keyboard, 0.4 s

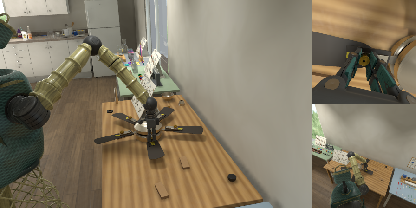R -61 849 1486, 0 100 1, -4 -1 100, 23. Base. Camera 1708, -2 39 92, 100 4 0

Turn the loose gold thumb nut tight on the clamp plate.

> e47 x9
